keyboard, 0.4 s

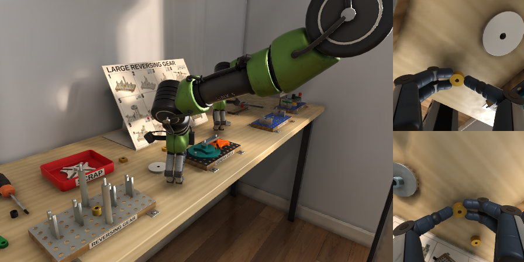R 91 364 1005, -1 100 0, 12 0 -99, 17, tips 0 -17 128, 12 16 130, -12 17 131. L -40 364 616, 0 100 0, 15 0 99, 17, tips 0 17 128, 12 -17 130, -12 -17 130. Base. Camera 1177, 1 35 94, 100 -2 0

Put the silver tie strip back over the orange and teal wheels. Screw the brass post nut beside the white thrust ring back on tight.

R> d1 r52 x14 L> r51 x14
